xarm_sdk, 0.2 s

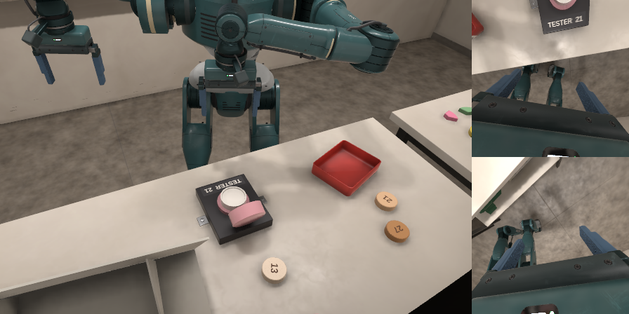R 297 -378 213, 0 0 -100, 0 -100 0, 110. L 354 -11 167, 0 0 -100, 0 -100 0, 110. Base. Camera 1014 -25 633, -73 4 -68, 2 100 3
right.set_servo_cartesian([296.5, -378.4, 212.9, -180.0, 0.0, 0.0])
right.set_gripper_position(850)
left.set_servo_cartesian([353.5, -10.9, 167.3, -180.0, 0.0, 0.2])
left.set_gripper_position(850)
base.move(0.0, 0.0, 0.0)

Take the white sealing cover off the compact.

right.set_servo_cartesian([296.5, -378.4, 213.0, -180.0, 0.0, 0.0])
left.set_servo_cartesian([384.6, -9.7, 160.5, -180.0, 0.0, 4.2])
left.set_gripper_position(618)
base.move(-0.1, 0.0, 0.0)
